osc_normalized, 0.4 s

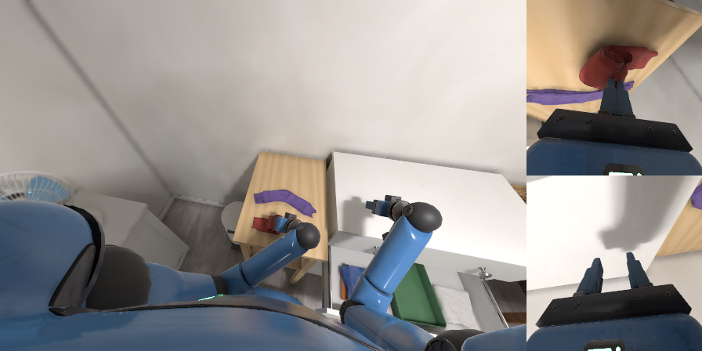R 507 -342 456, 59 0 -81, 1 100 0, 44. L 416 15 363, 48 40 -78, -12 91 39, 4. Base. Head 11 52. Camera 104 15 1054, 61 12 -78, 20 -98 0

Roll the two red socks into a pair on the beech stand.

[0.000, 0.000, 0.000, 0.000, 0.000, 0.000, 0.07, 0.013, -0.118, -0.063, 0.079, -0.028, 0.004, 0.87, 0.000, 0.000, 0.000, 0.000, 0.000]
